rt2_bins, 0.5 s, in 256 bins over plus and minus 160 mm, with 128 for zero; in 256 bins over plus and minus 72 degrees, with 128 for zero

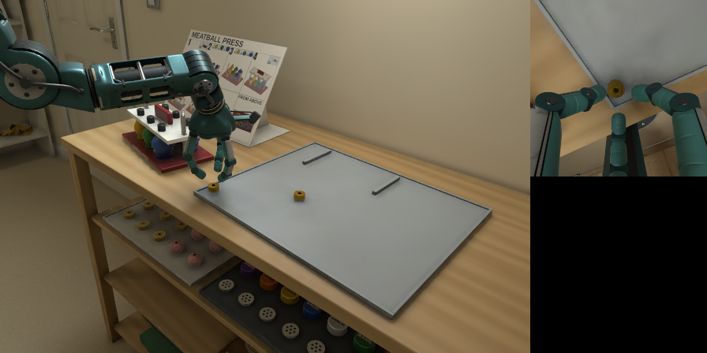R 457 321 60, 0 0 -100, -7 -100 0, 35, tips 0 -26 152, 22 13 152, -22 13 152. Base. Camera 688 -437 468, -13 87 -47, 99 17 3

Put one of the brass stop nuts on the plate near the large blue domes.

0 126 131 106 128 128 128 195 128 128 128 128 128 128 128 128 128 128 128 128
